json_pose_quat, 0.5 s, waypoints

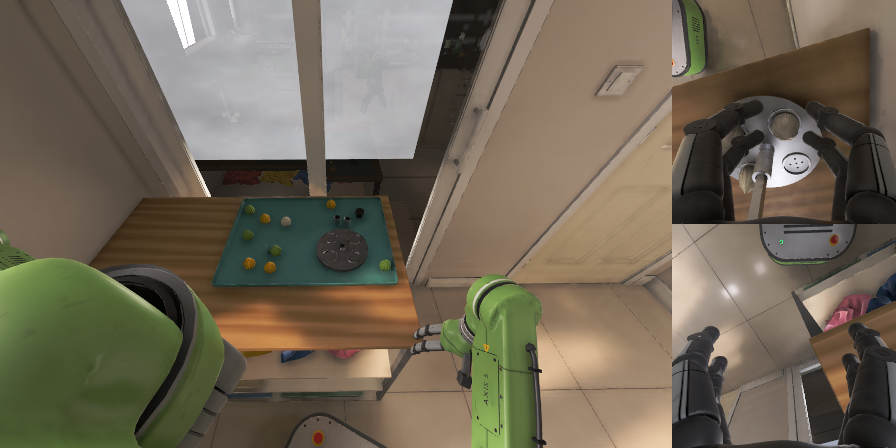R 369 -119 60, 0 0 -100, 0 100 0, 126, tips 18 -74 147, 18 74 147, -18 74 147, -18 -74 147. L 70 760 68, -3 0 -100, -16 99 0, 42, tips 18 29 147, 18 -29 146, -18 -30 147, -18 30 147. Base. Head 25 46. Camera 104 37 669, 63 29 -72, 42 -91 0
{"right": {"position": [0.369, -0.119, 0.060], "rotation": [0.000, 0.000, -1.000, 0.001], "gripper": 0.126, "thumb": [0.018, -0.074, 0.147], "index": [0.018, 0.074, 0.147], "middle": [-0.018, 0.074, 0.147], "ring": [-0.018, -0.074, 0.147]}, "left": {"position": [0.070, 0.760, 0.068], "rotation": [0.017, 0.079, -0.997, 0.001], "gripper": 0.042, "thumb": [0.018, 0.029, 0.147], "index": [0.018, -0.029, 0.146], "middle": [-0.018, -0.030, 0.147], "ring": [-0.018, 0.030, 0.147]}, "base": [0.000, 0.000, 0.000], "head": [0.436, 0.799]}

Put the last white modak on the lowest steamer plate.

{"right": {"position": [0.369, -0.120, 0.060]}, "left": {"position": [0.091, 0.674, 0.109], "rotation": [0.016, 0.055, -0.998, 0.000], "index": [0.018, -0.029, 0.147], "middle": [-0.018, -0.029, 0.147], "ring": [-0.018, 0.029, 0.147]}, "head": [0.434, 0.799]}
